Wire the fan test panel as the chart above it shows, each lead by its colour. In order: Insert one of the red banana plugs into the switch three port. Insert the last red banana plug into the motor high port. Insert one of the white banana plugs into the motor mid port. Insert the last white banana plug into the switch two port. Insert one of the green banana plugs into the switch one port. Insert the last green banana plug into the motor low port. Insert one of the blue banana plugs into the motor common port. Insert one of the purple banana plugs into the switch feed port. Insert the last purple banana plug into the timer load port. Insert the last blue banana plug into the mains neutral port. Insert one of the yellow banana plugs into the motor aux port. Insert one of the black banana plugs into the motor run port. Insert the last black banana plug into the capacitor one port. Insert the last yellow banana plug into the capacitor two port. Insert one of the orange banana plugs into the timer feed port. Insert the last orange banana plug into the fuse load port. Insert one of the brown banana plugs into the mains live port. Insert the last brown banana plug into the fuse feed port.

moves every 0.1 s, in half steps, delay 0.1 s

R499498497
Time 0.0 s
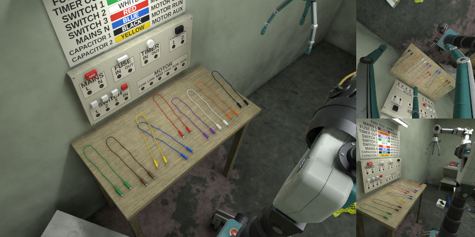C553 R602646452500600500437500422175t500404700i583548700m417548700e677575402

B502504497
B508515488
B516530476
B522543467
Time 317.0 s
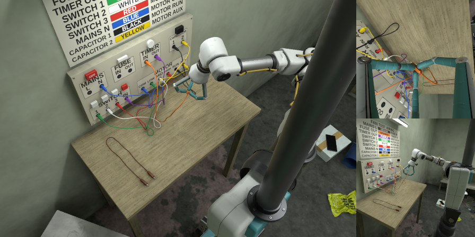C553 R509713442469592522480516403009t500492666i511505666m489506666e620664433

R331452508585424511500
R331458519584436507500t500499501e390518529
R334470532573452503500m512498494e383518525
R346480542556468503500e388514518
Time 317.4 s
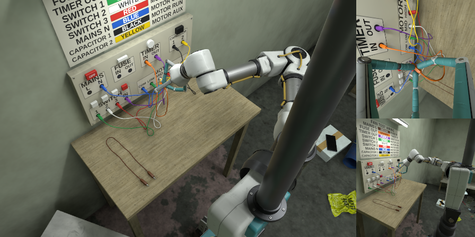C553 R478703446447573543520560422009t500491666i511505666m489506666e600667439

R376490548534482503500
R409500545518492502500
R447500532
R474502519
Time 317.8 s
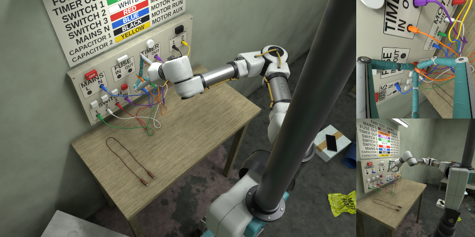C553 R458701454442564550527573438009t500491667i511505666m489506666e587668441

hold
R496498501502500502500
hold
hold
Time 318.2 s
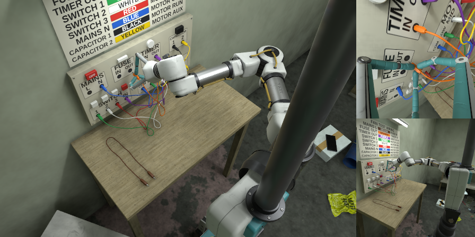C553 R456702456441563550527574438009t500491667i511505666m489506666e586669441

hold
R501498496
hold
R498498500
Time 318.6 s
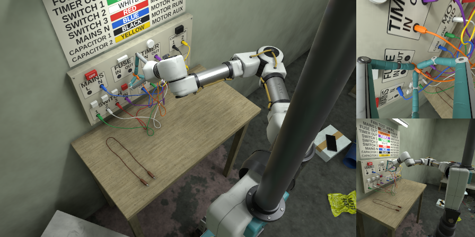C553 R456702456441563551527574439009t500491667i511505666m489506666e586669441

R492500509498506498500
R487502516498508498500i488500494
R485502515498508498500
R485502511
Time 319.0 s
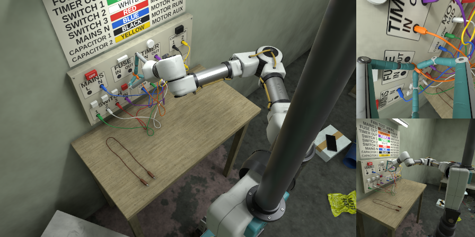C553 R455702458443564552526574437009t500491667i511505666m489506666e584669441

R489500504
R494498501
R498498500
R500498500502500500500
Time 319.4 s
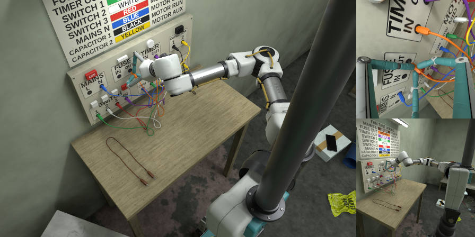C553 R454703459444564552525573437009t500491667i511505666m489506666e582669441

R500496500505502503500
R500494500511504506500
R500492498520506514500
R500490498529508520500t500505496i491496495m508495496
